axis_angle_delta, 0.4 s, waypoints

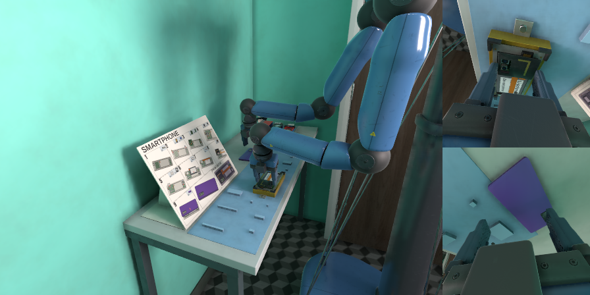R 537 -236 846, -2 -26 -97, 89 -45 10, 91. L 401 58 831, -2 -33 -94, 100 -7 0, 57. Base. Camera 210 917 1309, 37 -85 -36, -92 -38 -5

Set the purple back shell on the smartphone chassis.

right position: 1.9 -3.5 -1.4; rotation: -0.20 0.30 0.93 23.0
left position: 0.0 0.0 0.0; gripper: 4.8
base: 0.0 0.0 0.0
